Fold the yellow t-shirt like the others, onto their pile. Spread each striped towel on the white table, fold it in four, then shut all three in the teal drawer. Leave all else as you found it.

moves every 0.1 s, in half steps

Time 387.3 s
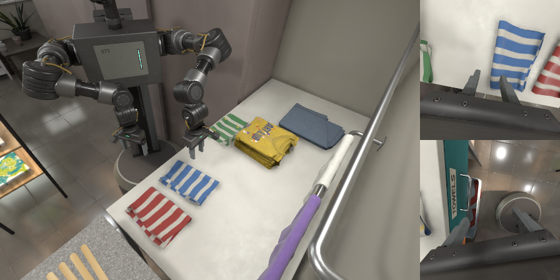C546 R423696423500600495406502533100e372596409 L496678406503600497438500421043e510586464

R516538486504536499500 L552496506500492498503
R518540485504536499506 L550496503500492498500
R518542485504534501500 L548498503498492500500
R518542485504534501504 L544500503498494500500
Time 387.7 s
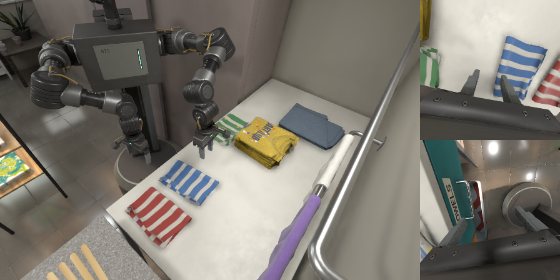C546 R427704420500600499416500554110e375604408 L506677407504600497443500418046e514587466

R516536488502528498500 L534500501498494500500
R512528490502522498500 L524498500500496498500
R505516495
R502506498500504500500 L502498500
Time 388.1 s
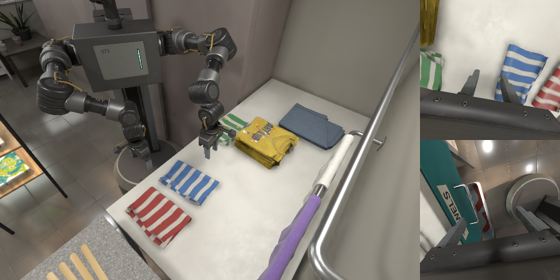C546 R429709418500600500424500565110e376610409 L510677407505600497444500417046e516587467

L500500500
hold
hold
R501510496
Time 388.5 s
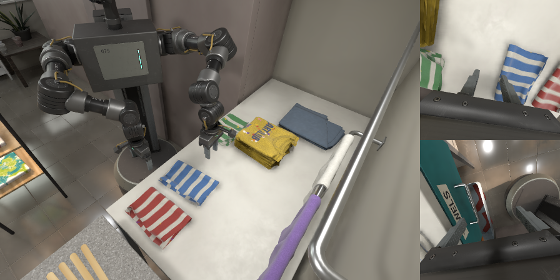C546 R429709418500600500424500565110e377610409 L510677407505600497444500417046e516587467

R501524492
R501542490
R504554488
R503560490e513536506
